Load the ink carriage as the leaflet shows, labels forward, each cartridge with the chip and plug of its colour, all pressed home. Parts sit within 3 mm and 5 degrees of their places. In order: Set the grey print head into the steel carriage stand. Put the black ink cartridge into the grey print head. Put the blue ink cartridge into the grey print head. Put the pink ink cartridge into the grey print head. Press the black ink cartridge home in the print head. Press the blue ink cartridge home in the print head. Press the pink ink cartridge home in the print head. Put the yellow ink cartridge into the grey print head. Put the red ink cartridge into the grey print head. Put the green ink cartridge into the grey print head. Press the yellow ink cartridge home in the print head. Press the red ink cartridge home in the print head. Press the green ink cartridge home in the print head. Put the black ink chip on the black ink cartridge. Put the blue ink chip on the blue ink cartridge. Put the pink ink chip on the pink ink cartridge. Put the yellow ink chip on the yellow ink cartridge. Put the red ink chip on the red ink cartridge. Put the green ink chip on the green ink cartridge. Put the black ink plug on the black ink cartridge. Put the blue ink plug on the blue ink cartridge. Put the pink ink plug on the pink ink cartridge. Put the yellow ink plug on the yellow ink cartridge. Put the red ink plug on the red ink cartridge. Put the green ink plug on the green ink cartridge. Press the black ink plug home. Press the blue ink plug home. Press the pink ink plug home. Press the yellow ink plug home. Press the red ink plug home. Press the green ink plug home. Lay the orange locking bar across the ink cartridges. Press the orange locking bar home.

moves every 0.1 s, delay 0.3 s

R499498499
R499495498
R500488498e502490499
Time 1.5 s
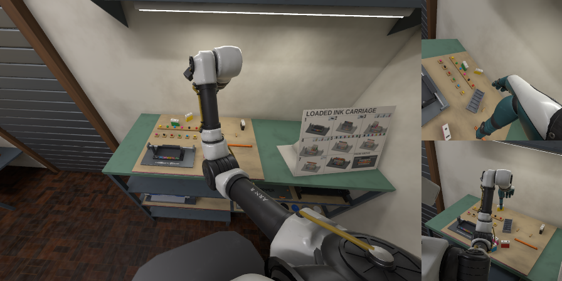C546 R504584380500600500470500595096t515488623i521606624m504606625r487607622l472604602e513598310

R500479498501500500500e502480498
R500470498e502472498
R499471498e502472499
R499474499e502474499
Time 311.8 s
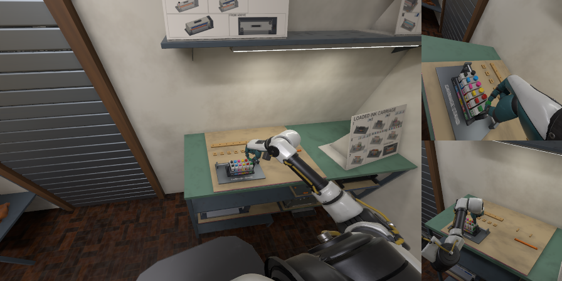C544 R555643366497600503431496572001t516536624i516558625m507545563r490543555l478542550e604608276

R500507500
R500508500
hold
Rt502514495i503485494
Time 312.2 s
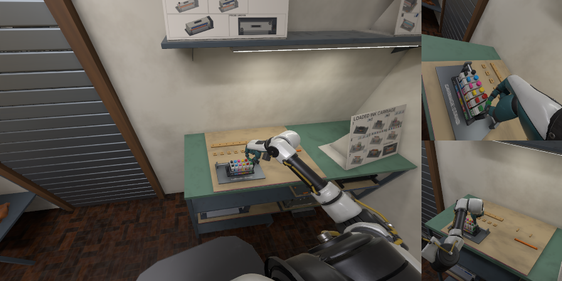C544 R555644367497600504431496572001t516536624i516558625m507545563r490543555l478542550e604609276

R499506499t501515494
hold
hold
hold
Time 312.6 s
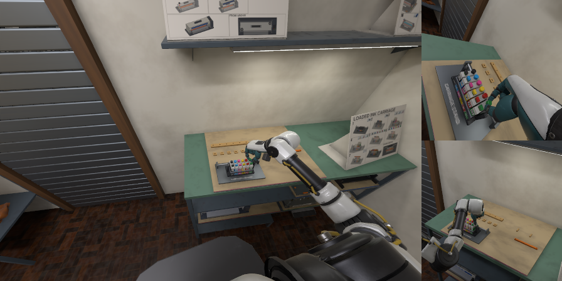C544 R555645367498600504431496572001t517536624i516558625m507545563r490543555l478542550e603609276

hold
hold
R498506499
hold
hold
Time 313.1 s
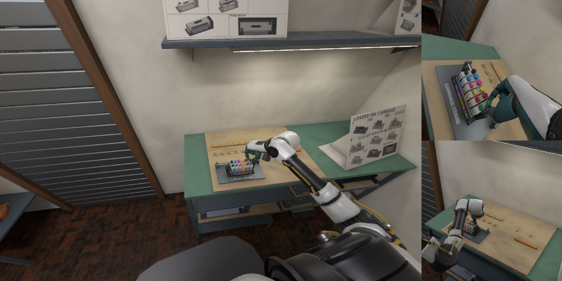C544 R555645367498600504431496572001t516536623i517558625m507545563r490543555l478542550e603609276

R499506499
hold
hold
hold
R499506498
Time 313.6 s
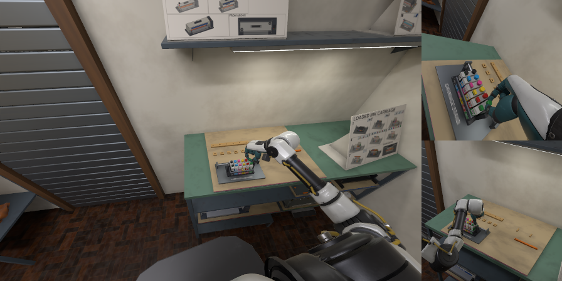C544 R555645367498600504431496572001t516536623i517558625m507545563r490543555l478542550e603610276

hold
hold
hold
Rt503515496
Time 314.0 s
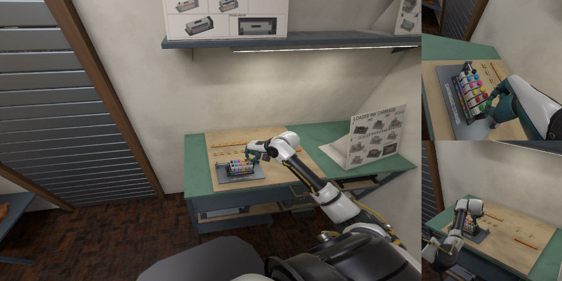C544 R555645367498600504431496572001t515536623i517558625m507545563r490543555l478542550e603609276

hold
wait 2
R499503498
R499501498
R498500499t504514495
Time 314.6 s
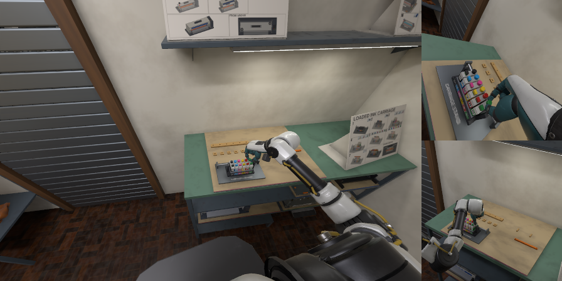C544 R555645367498600504431496572000t515536624i517558625m507545563r490543555l478542550e603609276

R498499499
hold
hold
R499499499
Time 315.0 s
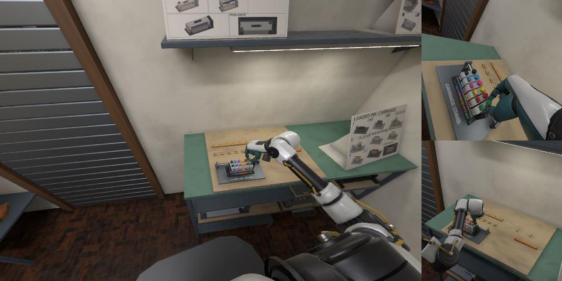C544 R555645366498600503431496572001t516536624i517559625m507545563r490543555l478542550e604609275

R499498499
hold
R499498499
hold
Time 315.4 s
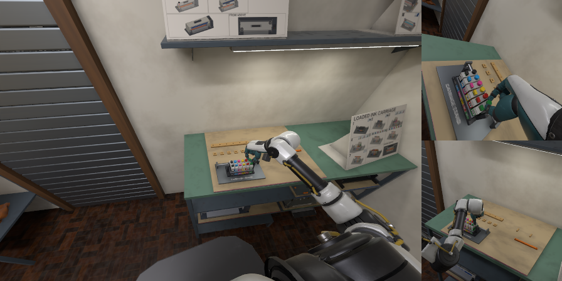C544 R555644366498600503431496572001t517536624i517559625m507545563r490543555l478542550e604609275

hold
R499501499
R499503499
R499505499
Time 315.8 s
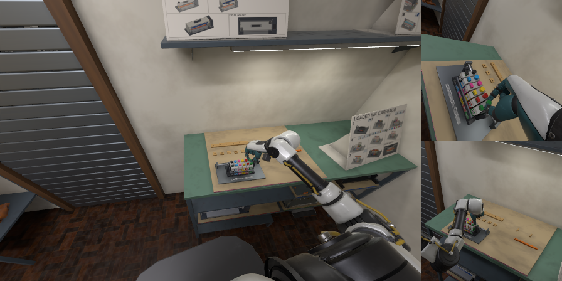C544 R555644366498600503431496572001t517536624i517559625m507545563r490543555l478542550e604608275

R499506499
R500506499
hold
R500506500
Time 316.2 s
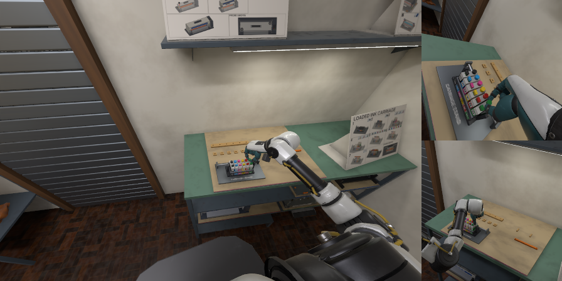C544 R555645366497600504431496572000t517537624i517559625m507545563r490543555l478542550e603609275

hold
R500504500t503513495i501485495
R500494501t503512496i501487496
R499484506499502500500t503511496i501488496
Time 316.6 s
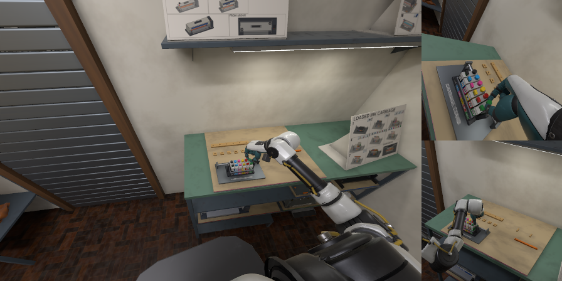C544 R555645366498600504431496572000t517537624i517559625m507545563r490543555l478542550e603609276

R498480522500504501500t503510497
R497483539499506503500t501510497i502488496
R496491557498509504500t500510497
R495496568498511504500t499510497i502489496
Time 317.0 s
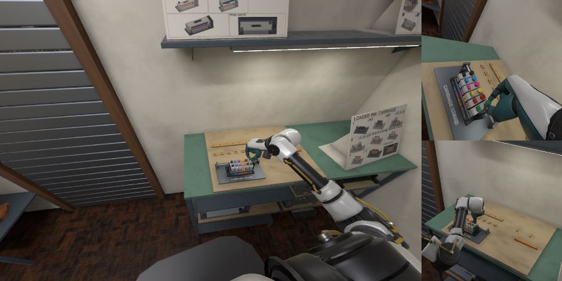C544 R555640370497600503433496574001t519536624i516559625m507545563r490543555l478542550e601609279

R495505565498510504500
R496513558499509503500t499510497
R498519549500509502500
R499523537501507501500
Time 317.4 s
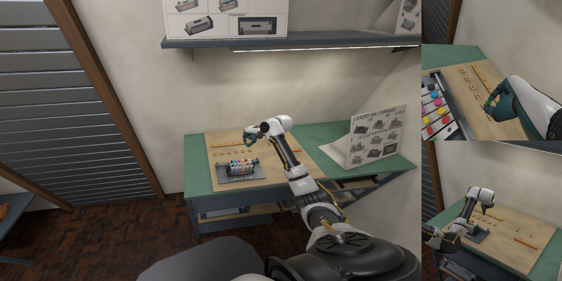C544 R554639391491600500442495581001t519536624i516558625m507545563r490543555l478542550e583615294

R500528528501505501500
R500531524501505501500
R500527516
R500520507
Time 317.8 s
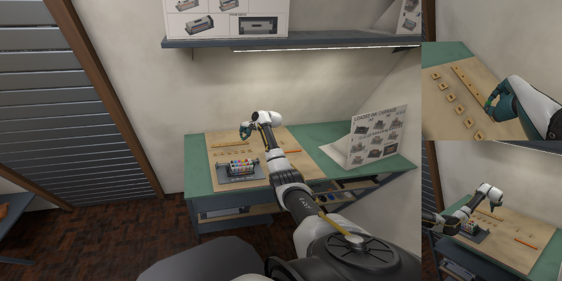C544 R553649411487599499451494587001t518535624i516558625m507545563r490543555l478542550e563608312

R501512501501501499500
hold
hold
hold
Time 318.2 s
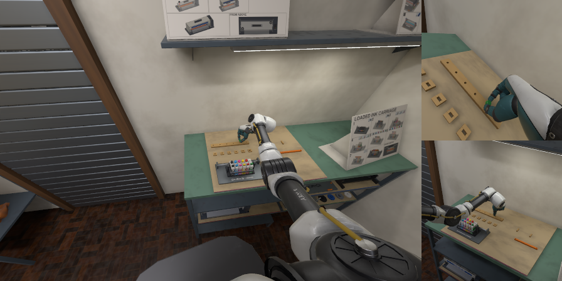C544 R552659416486599500454494589001t518535624i516558625m507545563r490543555l478542550e558602317

hold
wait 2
R500497497t499510497
hold
hold
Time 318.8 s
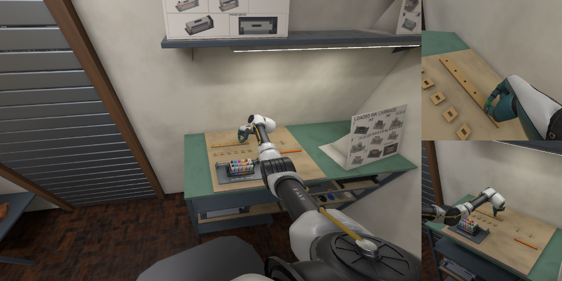C544 R553659416487599500454493589001t518535624i516558625m507545563r490543555l478542550e558602317

hold
R497498498503500493500
R496499498505500486500
R494500498505500486500
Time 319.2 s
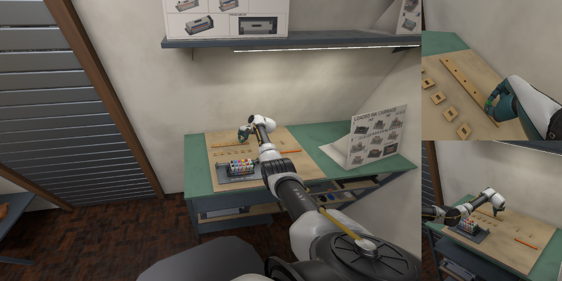C544 R553659416487599500454493589001t517535624i516558625m507545563r490543555l478542550e558603317

R496500499504500491500
R498502499502500495500
R500506498
R500504498
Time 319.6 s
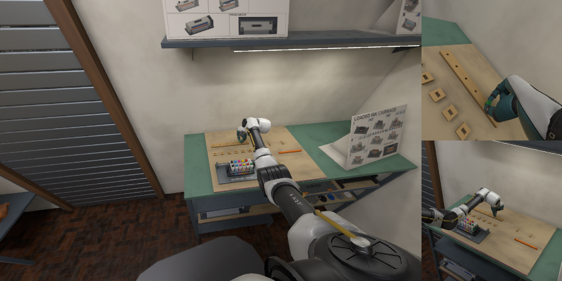C544 R552659416503600507454495588001t517535624i516558625m507545563r490543555l478542550e555609313

R500501498
R499500498
hold
hold
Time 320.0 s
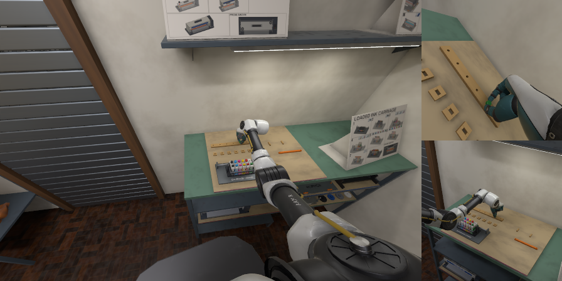C544 R552661416505600507453496588001t517535624i516558625m507545563r490543555l478542550e554609313

hold
Rt500505499i501495499
Rt500501500i500500501
Rt500498500i500502500
Rt500495500i499503499
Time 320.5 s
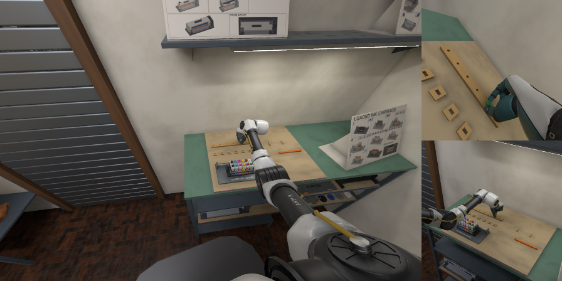C544 R552661416505600507453496588001t516535624i516558625m507545563r490543555l478542550e554609313

Rt500494500i500504499
hold
Ri500501500
Rt500496500
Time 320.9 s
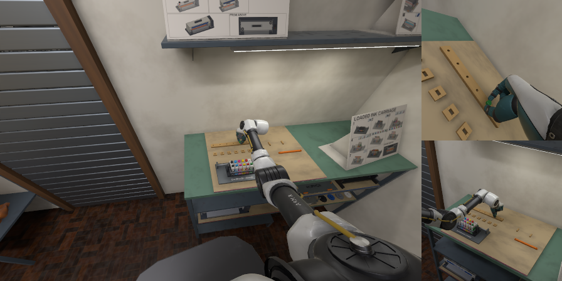C544 R552661416505600507453496588004t516534624i516561625m507545563r490543555l478542550e554609313

hold
hold
Rt500500501i500501500m500498503r500498504l500499503
Rt499501500m500499503
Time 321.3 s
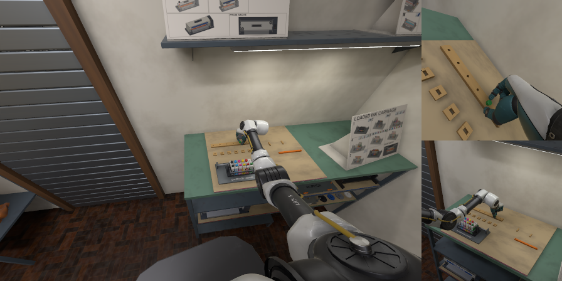C544 R552662416505600507453496588011t516528624i516563625m507545563r490543555l478542550e554609313

R500494499i499502500m500499507r500498507l501498506
R500489499m500501505r500500504l501499503
R499482499m500500503r500500504
R499478498m500500502l500500502
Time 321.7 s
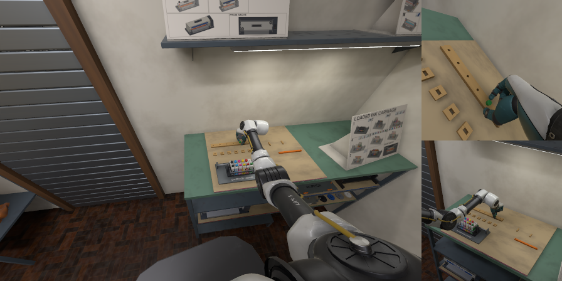C544 R552661416505600507453496588011t515528624i516565625m507544567r490541560l478540554e554609313

R499479498m500500502r500500502
R500486498r500500502
R499493499m499500502l501500502
Rm499500502r500499501
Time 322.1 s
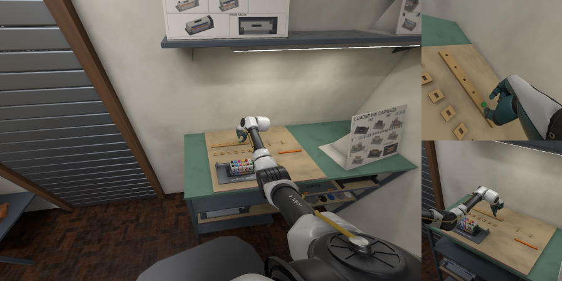C544 R552654416505600507454496588011t515528624i515566625m507544571r490541564l478540557e556609313

Rm500500502
Rm500500502
hold
R500500499500500502500t500503500i501497500
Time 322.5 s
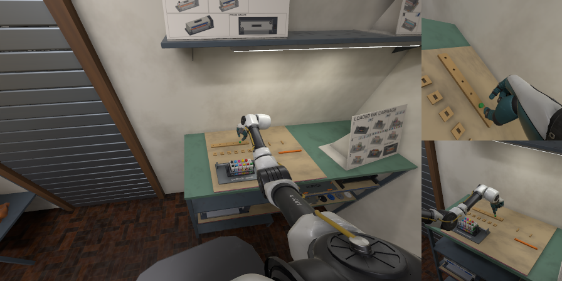C544 R552653416505600507454496588011t515529624i515566625m506544573r490540566l479540559e556609313

R502505500498500504500i500497500
R503507500498500505500i500497500
R502505500498500504500t500505499i500496499
R501501499499500502500t502519494i503482494m500500498r500500498l500500498
R500498499t500505499i501494499m500500499r501500500l500499500
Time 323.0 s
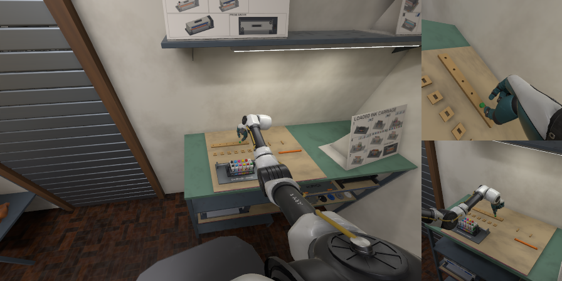C544 R553655416500600505454496589007t515531624i515563625m506543574r490540566l479540559e556607314

Rt501515494i502486494m500500498r500500498l500500498
Rt499491503i499508503m500500501r500500501l500500501
hold
R498502498t499489503i498510503m500500502
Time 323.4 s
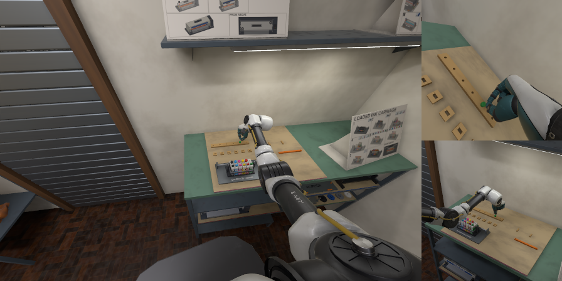C544 R553656416498600504454496589000t516541622i517553622m506543573r490540565l479539558e557606315

R496509498r500500501
R495512497
R497508498
R499504498t500499500i500501500
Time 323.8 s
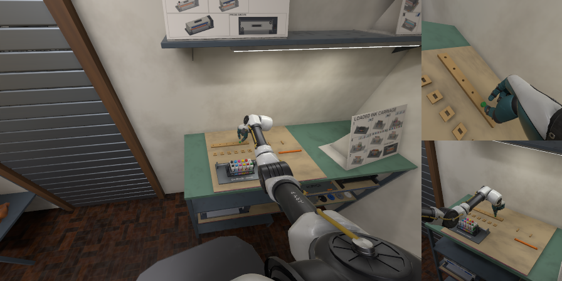C544 R552658416498600504454496589006t515531624i515562625m506544574r490540566l478539559e556606315

hold
hold
hold
hold
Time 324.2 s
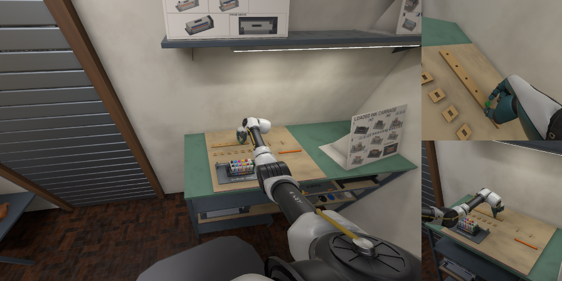C544 R552661416498600504454496589008t515530624i515563625m506544575r490540566l478539559e555606315

R498497498
hold
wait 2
Rt500503500i500498500
Rt501507498i501494498m500500498r500500498l501500499
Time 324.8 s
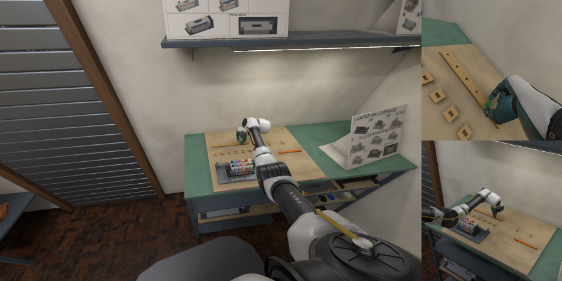C544 R552661416498600504454496589008t515530624i515563625m506544575r490540566l478539559e555606315

Rt500502500i500498500m500500499r500501500l501500500
Rt500505499i500496499m500500499r500500499l500500499
Rt501508498i501492498m500500497r500500497l500500498
Rt501510497i502491497
Rt501510497i502491497m500500497r500500497l501501497
Ri501491497m500500497r500500497
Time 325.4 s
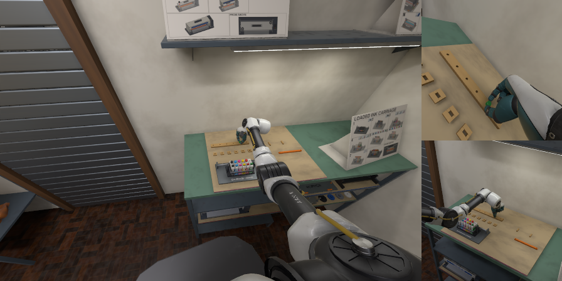C544 R552661416498600504454496589002t515534624i516560625m506544573r490540565l479539559e555606315

Rm500500497l501501498
Rm500500497r500500497l500500498
R500496499m500500497l500500498
R500492499m500500497r500501497l500500498
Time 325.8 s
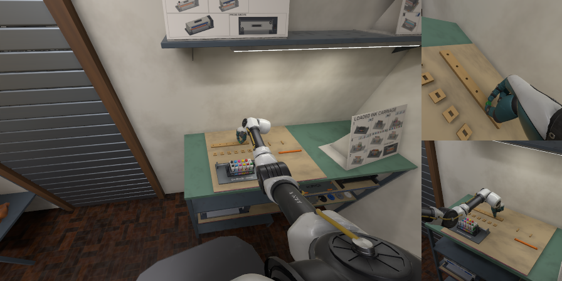C544 R552661416498600504454496589001t515535624i516558624m506544569r490540561l479540555e555606315

R500479498
R499461496m500500497l500501498
R500451489500498500500
R501452476500496500500m500501498r499501499
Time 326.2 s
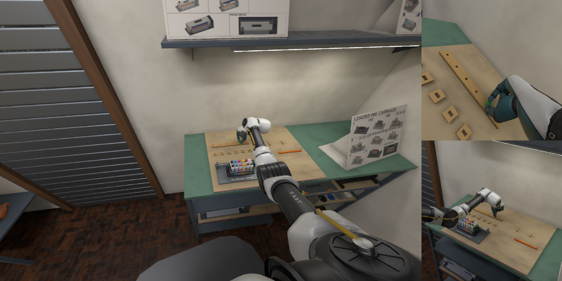C544 R552659416498600504454496589001t515535624i516558624m507544565r490541558l479540553e556606315

R502462462500494501500
R504477448500492501500
R504491439499491500500r500502499
R504498431499489500500
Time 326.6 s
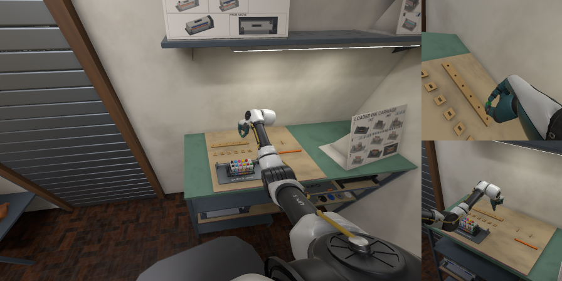C544 R552644412498600504451495587001t515535624i516558624m507544563r490541557l478541551e561609311

R504499429499488501500
R503499434499489501500
R501500445499491501500
R499502464498494501500
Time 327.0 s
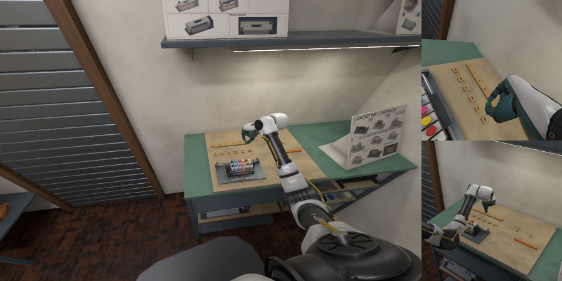C544 R554638385498600505440495580001t515535624i516558624m507545562r490543556l478541551e589616288

R499505483
R499507496499499500500
R499507500
hold
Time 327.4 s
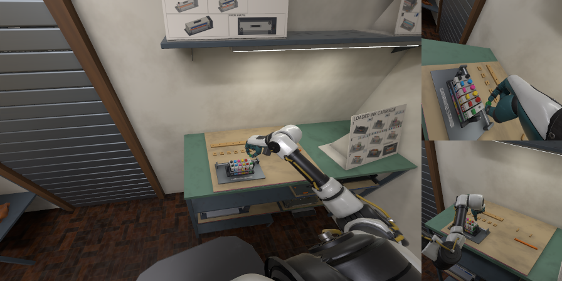C544 R554639367497600504431495573001t515535624i516558624m507545562r490543556l478541551e606605277

R499500499
hold
hold
hold
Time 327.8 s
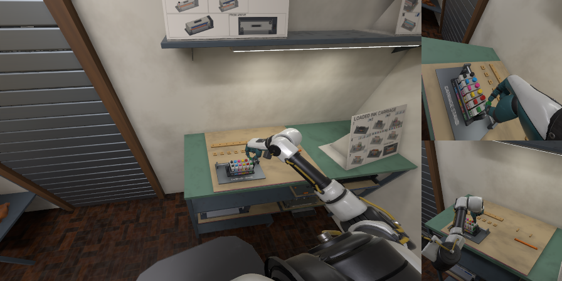C544 R554641366497600503431496572001t515535624i516558624m507545562r490543556l478541551e605606276

hold
R498499501
hold
hold
R499499500
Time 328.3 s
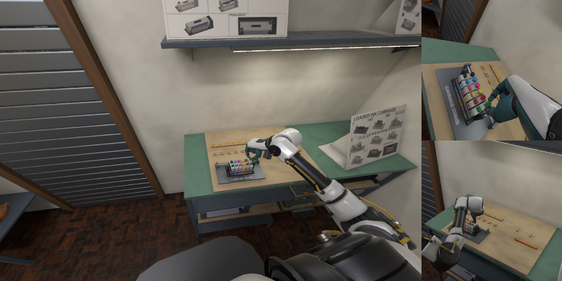C544 R554641366497600503431496572001t515535624i516558624m507545562r490543556l478541551e605606276

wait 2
R499500499
R499502499
R499503499
R499503500
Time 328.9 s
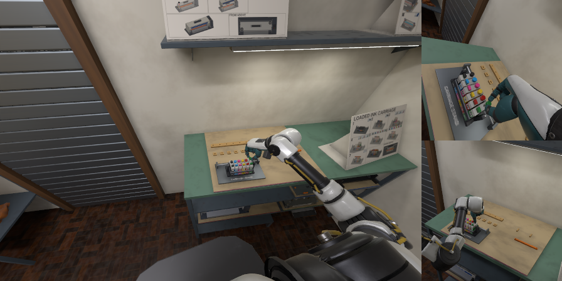C544 R554641366497600503431496572001t515535624i516558624m507545562r490543556l478541551e605607276

R499502499
R499501499
hold
hold
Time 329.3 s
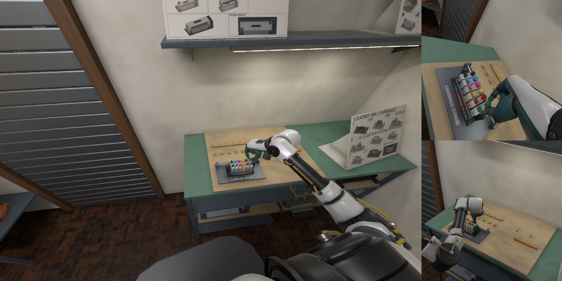C544 R554643366497600503431496572001t515535624i516558624m507545562r490543556l478541551e604608276

R499500500t502515495i502487495
R499501500t503517494i503485494
R499502499i503484494
R500504499t502517494
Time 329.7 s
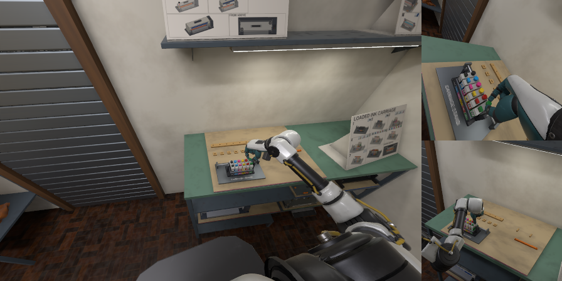C544 R554643366497600503431496572001t515535624i516558624m507545562r490543556l478541551e604608276

R500506500
R500507500
R500507500
R500507500
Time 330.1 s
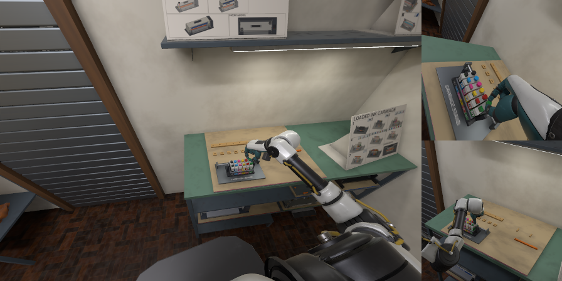C544 R554644366497600504431495572000t516536623i517558624m507545562r490543556l478541551e604609275

hold
hold
hold
R499502500t501508497i501492497
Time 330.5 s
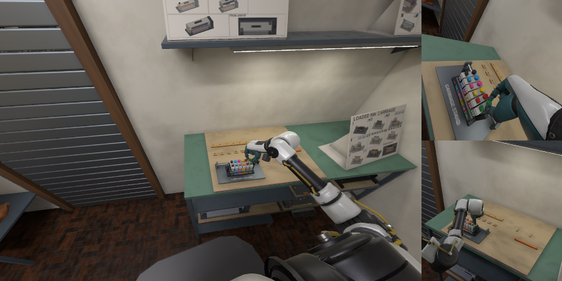C544 R555645367497600504431495572000t516536623i517558625m507545562r490543556l478541551e603609276

R499500500t499500500i500499500
R499499500t500499500i500501500
R499498499
R499491499499500499500i500499500
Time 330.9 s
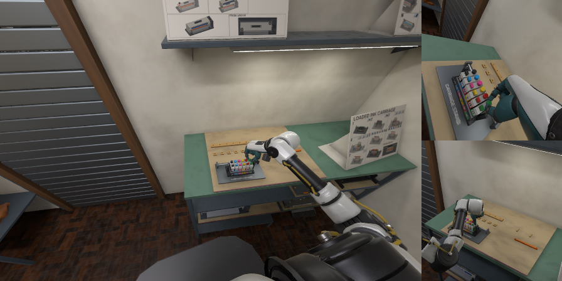C544 R555645366497600503431496572001t515536623i516559625m507545562r490543556l478541551e603609276

R499485500497500498500
R498485501498500498500t500501500
R498491500t500499500i499500500m500499504r500498503l500500502
R498496499499500499500t499498501i499501500r500499503l500499503
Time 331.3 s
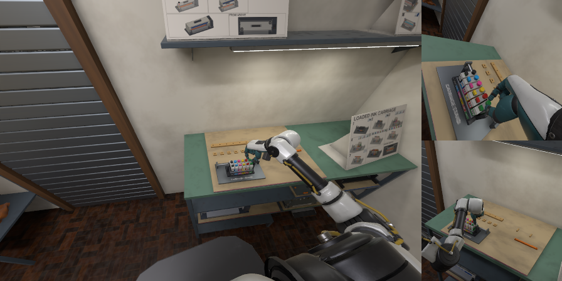C544 R555642366498600501431498572002t515535623i516560625m507545562r490543556l478541551e603608277

Rt499497501i499502500m500499508r500498506l501498506
R499498500m500500505r500499504l501498505
Rl500500503
R497498499500502500500t500493500i499506500m500500502r500500502l500500502
